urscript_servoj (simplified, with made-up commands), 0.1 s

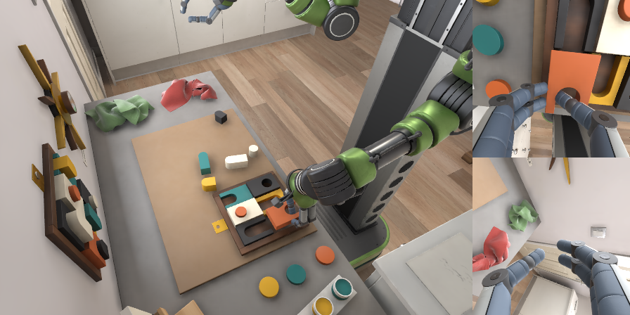R joints 25 -10 141 0 -110 0, 456 -397 1163, 78 -37 -50, 45 -22 87, 17, tips 0 -17 145, 12 16 146, -12 17 147. L joints 4 -9 94 38 -87 84, 398 178 847, 1 3 -100, 1 -100 -3, 8, tips 0 13 144, 12 -12 146, -12 -13 146. Torso joints 778. Base. Camera 700 478 1542, -27 -60 -76, -91 42 -1
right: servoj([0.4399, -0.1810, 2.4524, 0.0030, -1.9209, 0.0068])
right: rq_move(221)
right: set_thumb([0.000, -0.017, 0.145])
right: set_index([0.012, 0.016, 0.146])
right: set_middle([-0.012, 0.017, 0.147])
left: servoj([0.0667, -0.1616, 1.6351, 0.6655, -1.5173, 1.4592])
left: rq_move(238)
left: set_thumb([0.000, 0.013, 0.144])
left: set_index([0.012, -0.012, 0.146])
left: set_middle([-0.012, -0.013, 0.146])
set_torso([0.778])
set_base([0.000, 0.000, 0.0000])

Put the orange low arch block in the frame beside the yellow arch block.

right: servoj([0.4392, -0.1803, 2.4515, 0.0027, -1.9209, 0.0072])
left: servoj([0.0687, -0.1563, 1.6069, 0.6700, -1.4995, 1.4396])
left: rq_move(255)
left: set_thumb([0.000, 0.005, 0.140])
left: set_index([0.012, -0.005, 0.143])
left: set_middle([-0.012, -0.006, 0.144])
set_base([0.000, 0.000, 0.0002])
